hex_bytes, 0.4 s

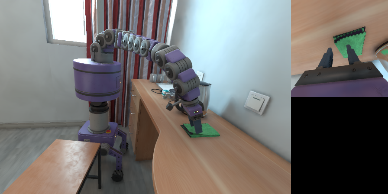R 262 306 508, 42 91 4, -8 0 100, 45. Base. Camera 1118, 4 35 94, 99 -11 0

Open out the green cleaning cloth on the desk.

8548068C680080080085A800800800
